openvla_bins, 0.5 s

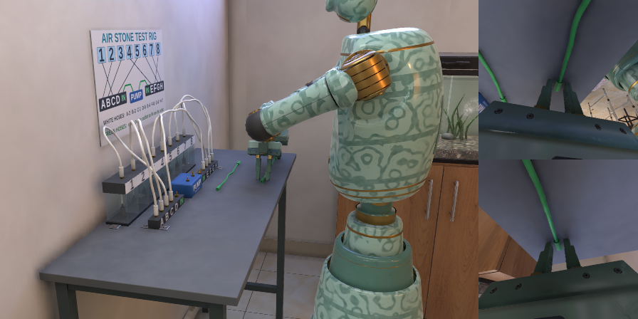R 142 -16 1792, 11 74 66, -98 -5 21, 22. L 81 59 1537, -7 99 -7, 98 6 -21, 22. Base. Camera 1304, 0 -96 -28

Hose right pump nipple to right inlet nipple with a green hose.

128 129 128 128 128 128 0 128 129 128 128 128 128 0 128 128 128
